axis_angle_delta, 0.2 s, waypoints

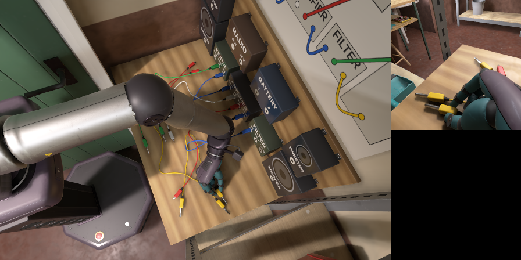R 528 -219 14, 17 -63 -76, -97 -25 -1, 2, tips 16 34 125, 16 59 126, 6 43 75, -10 40 66, -21 39 59. Base. Camera 404 -233 892, 15 27 -95, 92 -38 4

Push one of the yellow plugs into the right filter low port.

position: 0.0 0.0 -0.1; rotation: 0.93 0.18 0.32 0.1; gripper: 0.0; thumb: 0.1 1.7 -0.6; index: 0.3 -1.6 -0.7; middle: 0.0 0.0 -0.3; ring: 0.0 0.0 -0.3; little: 0.0 0.0 -0.2
base: 0.0 0.0 0.0
